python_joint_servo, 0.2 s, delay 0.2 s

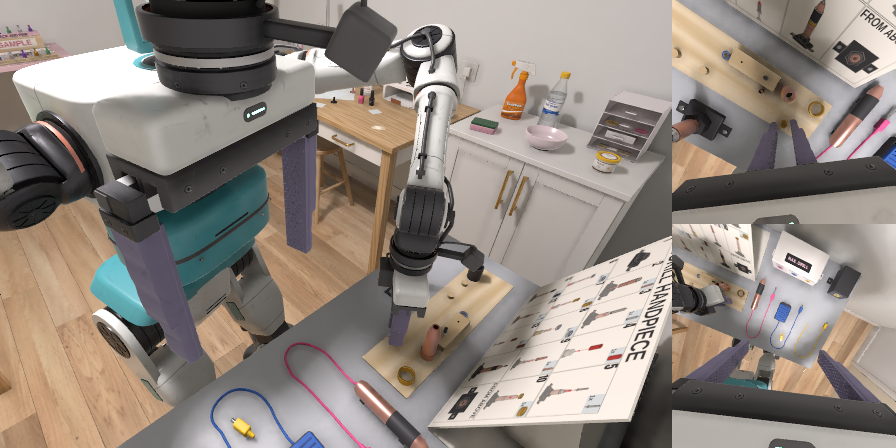R joints 147 40 -117 98 -47 98 -129, 388 -208 356, 0 0 -100, 0 -100 0, 128. L joints 106 15 -121 94 105 -63 97, 451 53 40, 1 0 -100, 43 -90 0, 24. Torso joints 328. Base. Camera 556 -362 588, -39 69 -61, 85 52 4
right.servo_j([2.574, 0.703, -2.039, 1.718, -0.823, 1.717, -2.252])
right.gripper.move(0.128)
left.servo_j([1.858, 0.255, -2.110, 1.641, 1.841, -1.102, 1.688])
left.gripper.move(0.024)
torso.move(0.328)
base.move(0.000, 0.000, 0.000)

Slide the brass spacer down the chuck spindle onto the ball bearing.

left.servo_j([1.815, 0.246, -2.129, 1.625, 1.807, -1.073, 1.694])
